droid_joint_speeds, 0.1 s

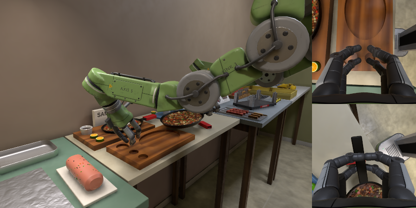R joints -2 -26 70 55 108 141 -26, 412 -261 84, -18 -30 -94, -86 51 1, 0, tips 18 -4 123, 18 7 123, -18 6 136, -18 -8 136. L joints 20 -8 51 54 78 -133 36, 484 218 71, 1 -50 -87, -100 -3 0, 13, tips 18 15 147, 18 -14 147, -18 -14 146, -18 14 146. Torso joints 831. Base. Camera -49 647 365, 67 -70 -23, -72 -69 1

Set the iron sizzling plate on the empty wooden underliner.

[-0.45, 0.26, -0.05, -0.19, 0.07, -0.14, -0.19, 1.00, 0.000, 0.000, 0.000, 0.000, 0.000, 0.000, 0.000, 0.000, 0.000, 0.000, 0.000, 0.000, 0.00, -0.02, 0.05, 0.00, 0.03, -0.04, 0.04, 0.90, 0.000, 0.000, 0.000, 0.000, 0.000, 0.000, 0.000, 0.000, 0.000, 0.000, 0.000, 0.000, -0.012, 0.000, 0.000, 0.00]
